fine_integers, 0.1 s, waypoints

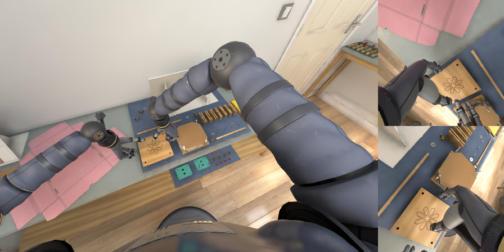R 503 70 79, -14 48 -86, 23 -83 -50, 80, tips 15 -1 124, 24 94 126, 6 94 126, -10 40 66, -22 39 59. L 471 187 90, 21 -78 -59, 15 -57 81, 80, tips 15 1 125, 24 -94 126, 7 -95 126, -10 -40 66, -21 -39 59. Base. Head -8 53. Camera 124 -10 679, 59 -8 -80, -13 -99 0
50296,6982,7917,-25927,-3526,1020,7980,1472,-69,12443,2407,9380,12585,605,9442,12561,-1003,3992,6589,-2173,3912,5941,47115,18659,9006,21837,2905,1510,7996,1505,78,12463,2370,-9382,12582,669,-9455,12556,-1018,-3987,6595,-2133,-3910,5938,0,0,0,-1342,9309

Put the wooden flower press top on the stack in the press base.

50242,6992,7761,-25917,-3546,983,7974,1477,-61,12445,2405,9395,12583,602,9376,12558,-1005,4001,6549,-2092,3858,5966,47101,18607,9000,21942,2775,1454,7993,1510,80,12463,2367,-9401,12579,665,-9473,12556,-1025,-3977,6588,-2179,-3916,5872,-15,0,9,-1314,9306
